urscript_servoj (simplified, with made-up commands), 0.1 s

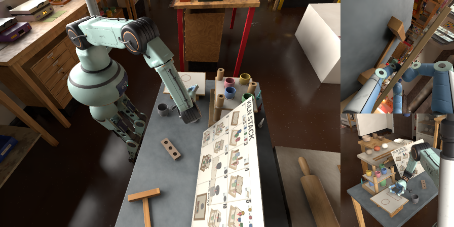R joints 26 70 75 49 92 -157, 457 -27 64, -21 92 -34, -7 33 94, 10, tips 0 1 146, 16 9 107, -16 10 108. Torso joints 312. Base. Camera 559 -726 705, -18 62 -76, 98 18 -9
servoj([0.4462, 1.2185, 1.3061, 0.8476, 1.6070, -2.7399])
rq_move(237)
set_thumb([0.000, 0.001, 0.146])
set_index([0.016, 0.009, 0.107])
set_middle([-0.016, 0.010, 0.108])
set_torso([0.312])
set_base([0.000, 0.000, 0.0000])

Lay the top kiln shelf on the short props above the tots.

servoj([0.4477, 1.2209, 1.3039, 0.8499, 1.6149, -2.7417])
rq_move(217)
set_thumb([0.000, 0.018, 0.135])
set_index([0.017, 0.008, 0.111])
set_middle([-0.016, 0.009, 0.109])
